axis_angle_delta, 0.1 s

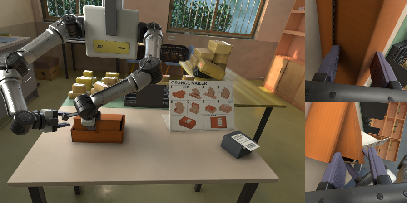R 453 -171 931, -66 70 -29, -39 1 92, 40. L 444 -50 914, -57 1 -82, -82 1 57, 54. Base. Camera 1216 137 1436, -88 11 -45, 7 99 9

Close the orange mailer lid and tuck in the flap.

right position: 1.1 -1.2 0.5; rotation: 0.46 0.51 0.73 0.1
left position: -0.1 0.0 -0.1; rotation: -0.58 0.72 -0.39 0.2; gripper: 5.3
base: 0.0 0.0 0.0
